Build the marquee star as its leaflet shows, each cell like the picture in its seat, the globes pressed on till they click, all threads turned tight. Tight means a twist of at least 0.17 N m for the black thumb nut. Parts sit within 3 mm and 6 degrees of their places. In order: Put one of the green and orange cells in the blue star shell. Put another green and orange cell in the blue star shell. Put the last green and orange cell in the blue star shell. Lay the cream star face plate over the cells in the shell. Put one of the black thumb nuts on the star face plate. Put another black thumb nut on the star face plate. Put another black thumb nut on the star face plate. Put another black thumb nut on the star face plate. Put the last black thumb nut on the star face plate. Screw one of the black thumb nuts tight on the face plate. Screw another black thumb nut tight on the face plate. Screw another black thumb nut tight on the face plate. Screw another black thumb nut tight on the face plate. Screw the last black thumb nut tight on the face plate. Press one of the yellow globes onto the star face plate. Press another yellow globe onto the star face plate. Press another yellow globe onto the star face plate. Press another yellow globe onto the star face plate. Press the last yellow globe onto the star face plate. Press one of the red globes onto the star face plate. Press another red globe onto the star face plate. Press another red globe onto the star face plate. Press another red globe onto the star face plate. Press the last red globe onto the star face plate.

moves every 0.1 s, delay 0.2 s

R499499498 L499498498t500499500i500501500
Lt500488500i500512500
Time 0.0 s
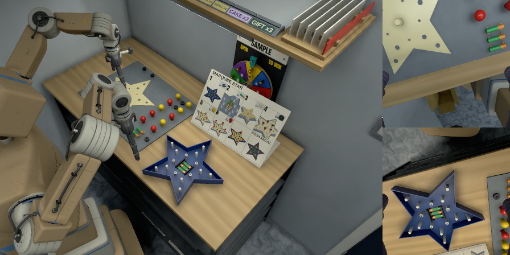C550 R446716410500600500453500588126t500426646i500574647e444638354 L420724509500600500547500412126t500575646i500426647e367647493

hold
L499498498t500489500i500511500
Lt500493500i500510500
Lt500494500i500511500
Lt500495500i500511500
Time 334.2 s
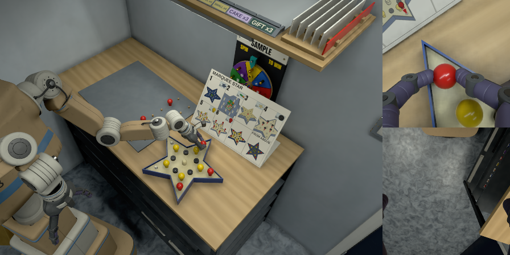C550 R419698333500600500541500591126t500426646i500574647e376626299 L517773452552584514526500403020t500517644i500481645e420727432

hold
L498498500t500474486i500539478
L498500500t500495498i500508498
Lt500502500i500499500
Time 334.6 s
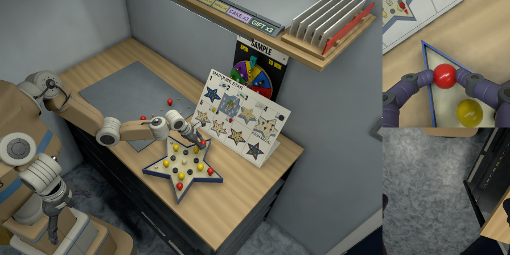C550 R419698333500600500541500591126t500426646i500574647e376626299 L517773452552584515526500403020t500517644i500481645e420727432

L498499499t500503500i500497500
hold
hold
hold
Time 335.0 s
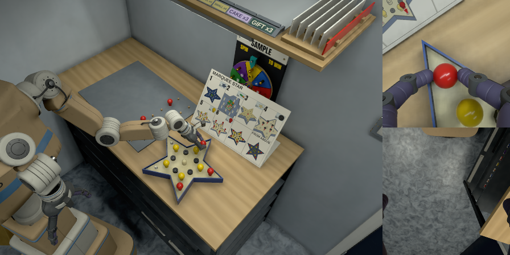C550 R419698333500600500541500591126t500426646i500574647e376626299 L517773452553584514526500403027t500521644i500477646e420727431

L498497499t500503500i500497500
L497491500t500505501i500497501
L495484502500499500500i500497501
L484481508500497501500t500504501
L472481515500495501500
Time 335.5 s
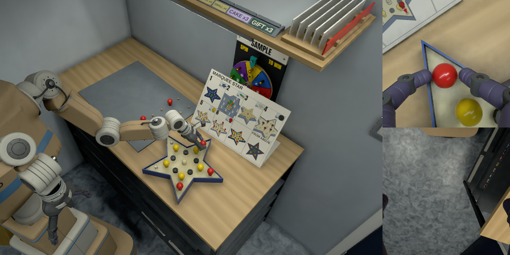C550 R419698333500600500541500591126t500426646i500574647e376626299 L516772452553584514526500403033t500524645i500475646e420728432

L458485522499492502500i500499500
L449488527499490503500
L444491530498487504500
L445495530498486504500
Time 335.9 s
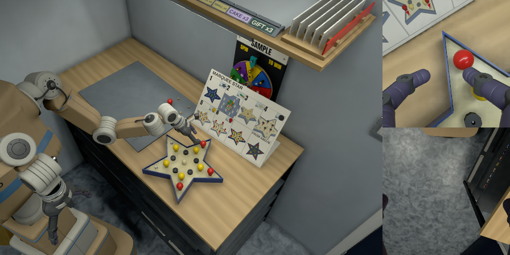C550 R419698333500600500541500591126t500426646i500574647e376626299 L501765461549585519536500407037t500527646i500474647e411733441

L444497530498485504500
L444499530498485505500e466496546
L442499531497484505500e464494542
L443500531497484505500
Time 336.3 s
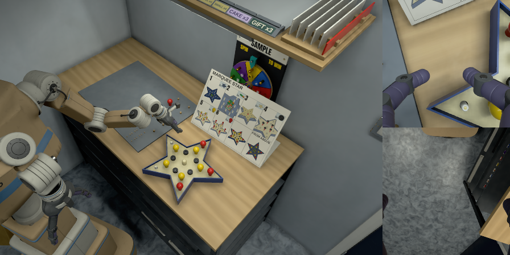C550 R419698333500600500541500591126t500426646i500574647e377626299 L482764472542587525552499414037t500527646i500473647e397734460

L442501532498484504500
L444504531498486504500
L449507528498488503500
L455510525498491502500
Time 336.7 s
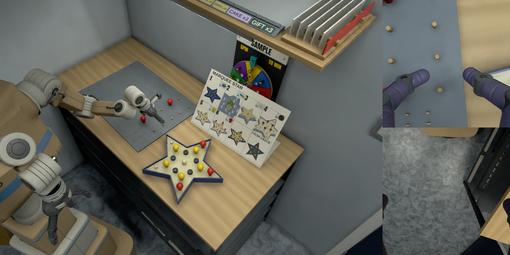C550 R419698333500600500541500591126t500426646i500574647e376626299 L456765487530591529570499429037t500527646i500473647e380732472

L468512518499494502500
L480512511500496502500
L490508505
hold
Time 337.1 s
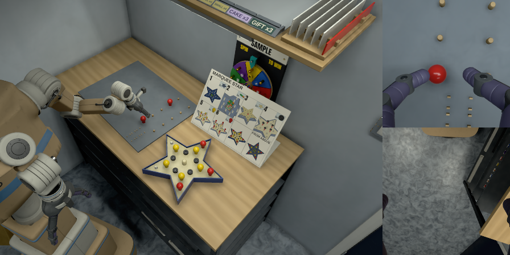C550 R419698332500600500541500591126t500426646i500574647e377626299 L443769494526592529576499435037t500527646i500473647e371734468

hold
hold
L499505500500508500500
L499512501500514500500
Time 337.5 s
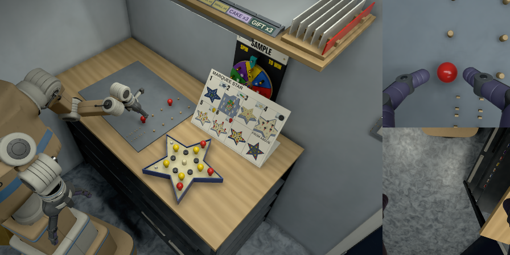C550 R419698333500600500541500591126t500426646i500574647e377626299 L442771495525592530577500436037t500527646i500473647e370734467

L499516500500511500500
L499515499501505500500t500496501i500505500
L498510499
Lt500496500i500505500
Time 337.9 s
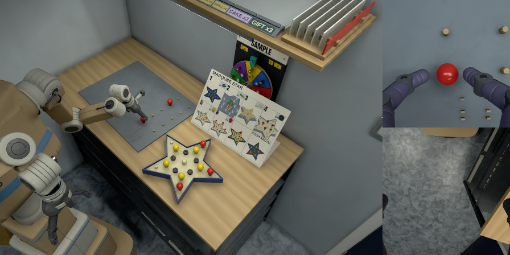C550 R419698332500600500541500591126t500426646i500574647e377626299 L442777495529592526567500426036t500526646i500474647e375740451

L498500500t500494500i500505500
Lt500494500i500505500
Li500505500
Lt500498498i500506498
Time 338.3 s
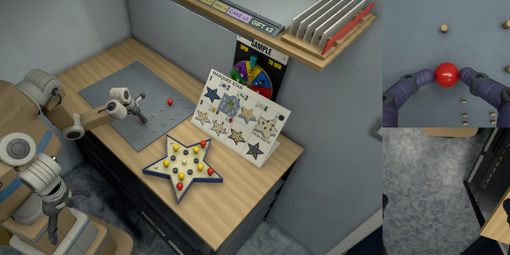C550 R419698333500600500541500591126t500426646i500574647e377626299 L442778495529592526567500426026t500521646i500479647e376741449

L499497500t500493496i500513495
L500491499t500488495i500520492
L501483496500501499500t500487495
L504477484500504499500
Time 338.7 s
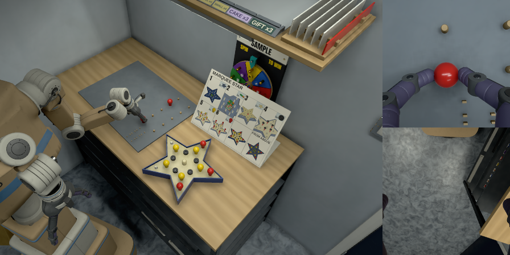C550 R419698333500600500541500591126t500426646i500574647e377626299 L442778495529592526567500426023t500520646i500481646e375741451

L508476469500507500500
L512479453499510500500t500487496
L515485444499513500500
L517490439499515500500
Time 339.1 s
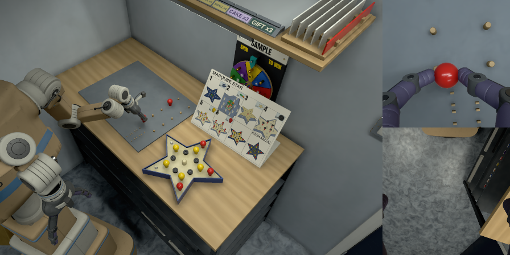C550 R419698333500600500541500591126t500426646i500574647e377626299 L445770487530592525562501422022t500520645i500481646e370735466

L517493439499516500500
L518495437499518499500
L517497437499518499500
L518498436499517499500
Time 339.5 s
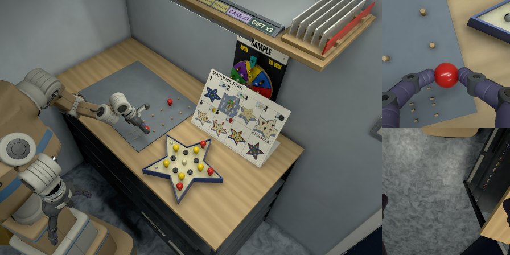C550 R419698332500600500541500591126t500426646i500574647e377626299 L452767462534592519545501411022t500520646i500481646e376732472

L518498438498515500500
L517498442498513500500
L514498449499511499500
L511500461499508499500
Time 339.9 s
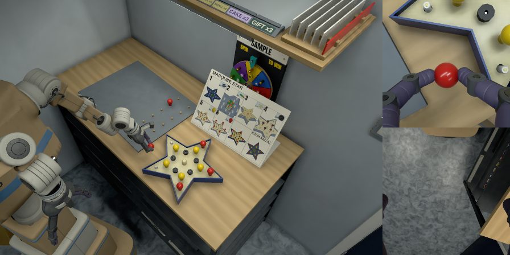C550 R419698333500600500541500591126t500426646i500574647e377626299 L459767438537592510524501403022t500520646i500481646e389734466

L506502476
L502501488
hold
hold
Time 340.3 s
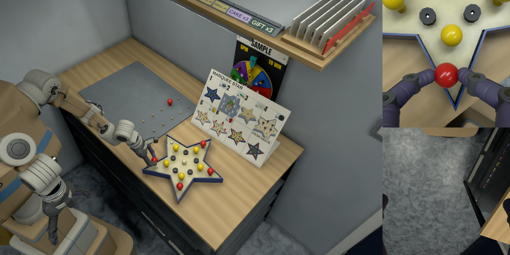C550 R419698332500600500541500591126t500426646i500574647e377626299 L463768424538592507516501401022t500520646i500481646e394735461

hold
hold
L499498499
L500498499
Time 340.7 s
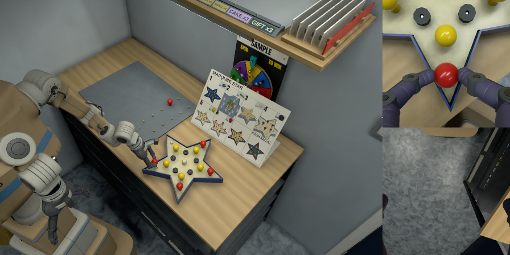C550 R419698333500600500541500591126t500426646i500574647e377626299 L463768424539592506516500401022t500520646i500481646e394735461

hold
hold
L499498499
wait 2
L498500499
L498501498
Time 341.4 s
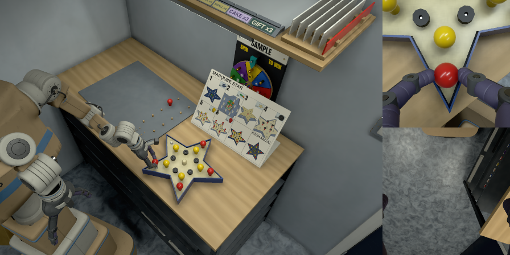C550 R419698333500600500541500591126t500426646i500574647e377626299 L463768423539592506516500401022t500520646i500481646e394735460

L498502498
L499502499
L499504500
L499504500
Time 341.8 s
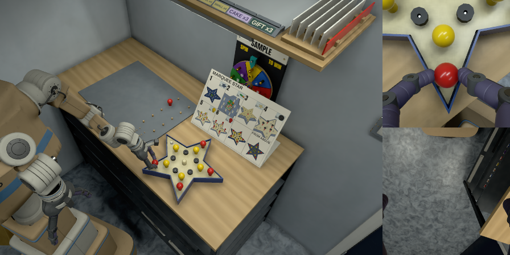C550 R419698333500600500541500591126t500426646i500574647e377626299 L463770423539592506516500401022t500520646i500481646e393736460

hold
hold
hold
L498502499t500477489i500533483
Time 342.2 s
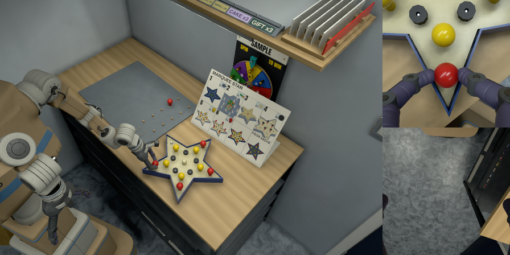C550 R419698333500600500541500591126t500426646i500574647e377626299 L463771423539592506516500401022t500520646i500481646e393736459

L498505499t500463478i500549465
L498508499t500459471i500554454
L498509500t500459472i500555453
L498511500t500460473
L498514500i500555455
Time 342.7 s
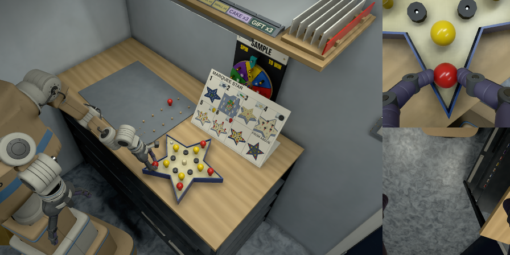C550 R419698333500600500541500591126t500426646i500574647e377626299 L464773423539592506516500401020t500517644i500481645e391737458

L498515500
L498515500
hold
L497514501500501502500
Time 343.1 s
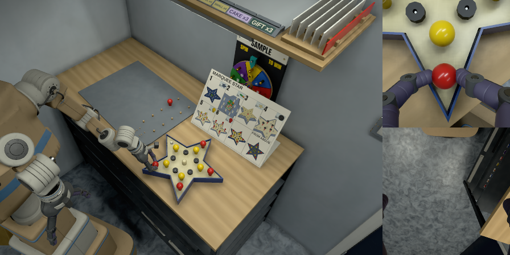C550 R418698332500600500541500591126t500426646i500574647e377626299 L464774423540591506516500401020t500516643i500479645e391737458

hold
hold
L498508501
L498503501
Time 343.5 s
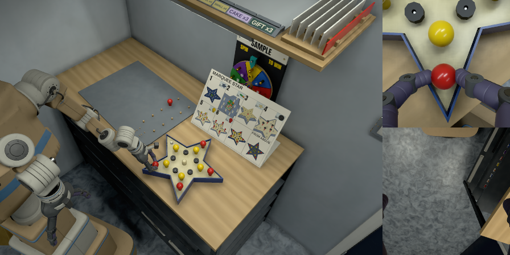C550 R418699332500600500541500591126t500426646i500574647e377626299 L464774423540591506515500401020t500516643i500479644e390737458

L498499501
L497495501
L497495501
L497495500
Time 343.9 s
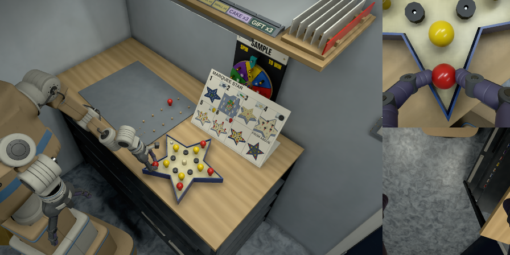C550 R419699332500600500541500591126t500426646i500574647e377626299 L464773423539592506515500401020t500516644i500480645e391737458

hold
hold
L498498499t500469482i500547470
L499500499t500489496i500519494
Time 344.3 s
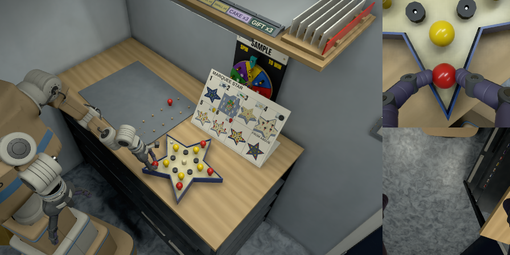C550 R419698333500600500541500591126t500426646i500574647e376626299 L463773423539592506515500401020t500516644i500480645e391737459

Lt500501500i500499500
Lt500503500i500498500
L499500499i500498500
hold
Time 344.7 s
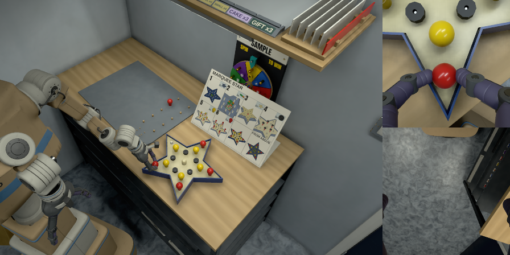C550 R419698332500600500541500591126t500426646i500574647e377626299 L463773423539592506515500401025t500519644i500477646e391737458

hold
L498498500t500502500i500499500
L498491501i500498500
L500484504500499500500
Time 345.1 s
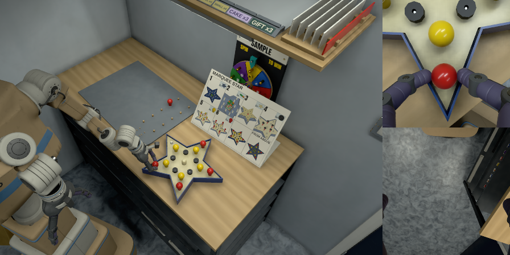C550 R419698333500600500541500591126t500426646i500574647e377626299 L463773423539592506515500401028t500521644i500476646e391737458

L505480516500497499500t500503501
L509481531500496499500t500504501
L512484546501494498500t500505502i500499501
L515488557501491497500
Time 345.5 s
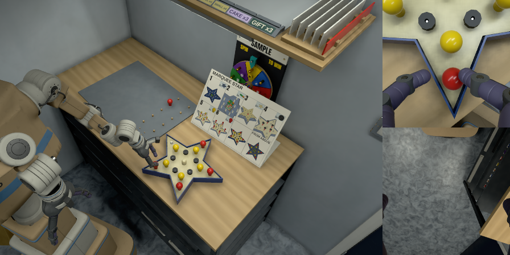C550 R419698333500600500541500591126t500426646i500574647e377626299 L466766432539592507519499402033t500524645i500474646e392736460

L515492562502489497500i500499501
L513496563502489497500t500501500
L511497565502488496500
L509498565502487496500
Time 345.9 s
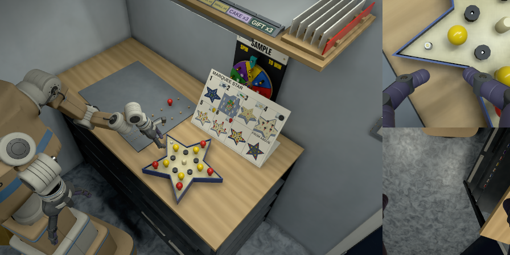C550 R419698333500600500541500591126t500426646i500574647e377626299 L472764454541590513531499405037t500527646i500473647e390737458

L507499565503486496500
L505499565503486496500
L502499566504487497500
L500499566504487497500
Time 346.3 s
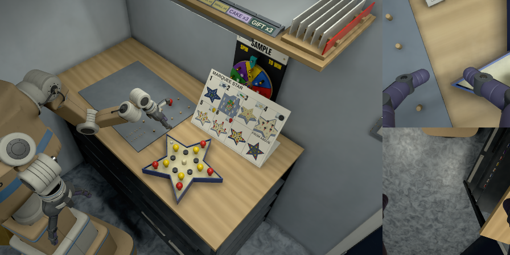C550 R419698333500600500541500591126t500426646i500574647e377626299 L476764481543588522548499412038t500527646i500473647e394738452

L499500567504488497500
L497503565503489497500
L495507560503491498500
L494510551503492498500
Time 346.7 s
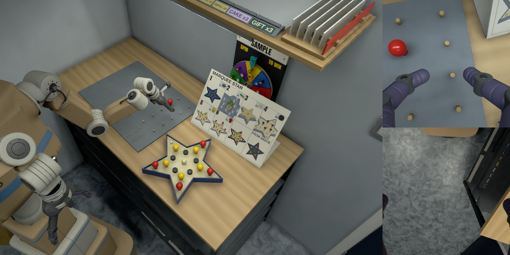C550 R419698333500600500541500591126t500426646i500574647e376626299 L476765508541585531561499421038t500527646i500473647e405735450

L495511536
L497510521501497499500
L498506510
L499501503
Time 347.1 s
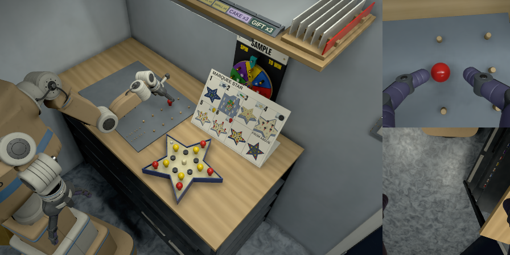C550 R419698333500600500541500591126t500426646i500574647e376626299 L475770524540584536567499426038t500527646i500473647e412731451

hold
hold
L499505500
L498512500
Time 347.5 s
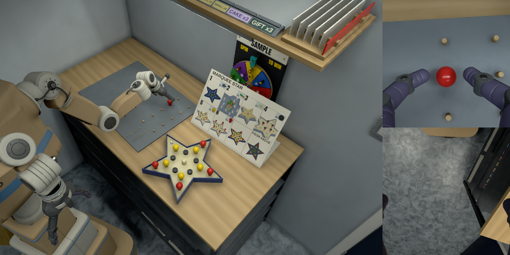C550 R419698332500600500541500591126t500426646i500574647e376626299 L475771525540584536567500426038t500527646i500473647e412731451

L498515500
L499514500t500495500i500505500
L499509499
L499503499t500495500i500506500
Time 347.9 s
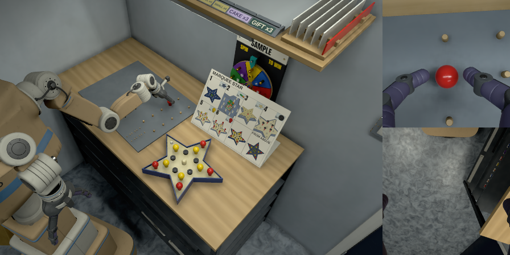C550 R419698333500600500541500591126t500426646i500574647e376626299 L475777526540584536567500426036t500527646i500474647e413730450

L498499499t500495500i500506500
Lt500495500i500506500
Lt500499500i500501500
Lt500496498i500508497
